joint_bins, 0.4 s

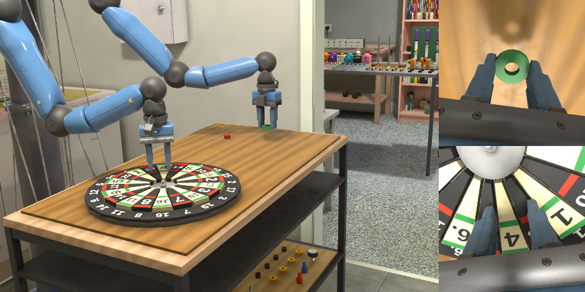R joints -16 17 98 0 -114 -109, 508 -92 71, 0 0 -100, -82 -58 0, 40. L joints 22 36 67 0 -103 -117, 601 424 74, 1 0 -100, 100 -9 1, 40. Torso joints 750. Base. Camera 1438 -1265 569, -50 81 -29, 86 51 -5

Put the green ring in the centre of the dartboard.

152 128 129 128 128 104 108 95 108 163 126 112 132 104 128 128 128 128
